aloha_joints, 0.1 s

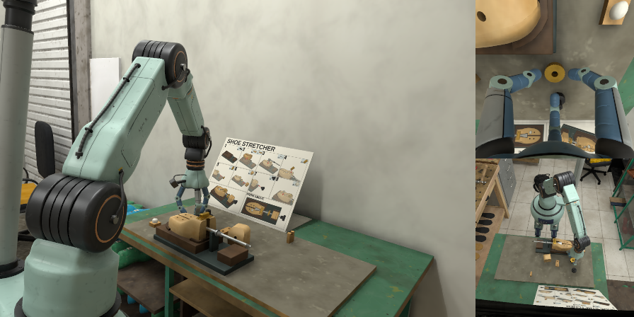R joints -28 33 93 -5 48 -30, 465 250 60, 0 0 -100, 49 87 0, 50, tips 0 -33 146, 28 16 147, -28 16 146. Torso joints 283. Base. Camera -269 -555 465, 75 64 -20, 66 -75 5
[-0.484, 0.570, 1.619, -0.081, 0.840, -0.524, 0.35, 0.000, -0.033, 0.146, 0.028, 0.016, 0.147, -0.028, 0.016, 0.146, 0.283, 0.000, 0.000, 0.000]

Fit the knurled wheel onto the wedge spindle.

[-0.477, 0.583, 1.615, -0.071, 0.836, -0.537, 0.35, 0.000, -0.033, 0.147, 0.029, 0.017, 0.147, -0.028, 0.016, 0.147, 0.283, 0.000, 0.000, 0.000]
